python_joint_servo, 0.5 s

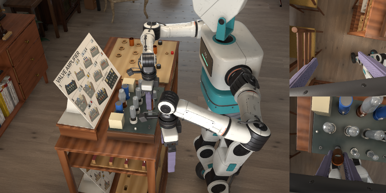R joints 92 6 -84 89 92 -96 101, 416 42 147, 1 0 -100, -30 -95 0, 32. L joints 122 76 -101 98 -79 109 -156, 400 441 248, 0 0 -100, 0 -100 0, 128. Torso joints 396. Base. Camera 546 1246 1233, -7 -76 -65, -99 12 -4
right.servo_j([1.609, 0.100, -1.474, 1.550, 1.602, -1.672, 1.758])
right.gripper.move(0.032)
left.servo_j([2.126, 1.324, -1.761, 1.719, -1.381, 1.895, -2.726])
left.gripper.move(0.128)
torso.move(0.396)
base.move(0.000, 0.000, 0.000)

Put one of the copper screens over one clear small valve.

right.servo_j([1.539, 0.106, -1.523, 1.564, 1.534, -1.614, 1.761])
right.gripper.move(0.000)
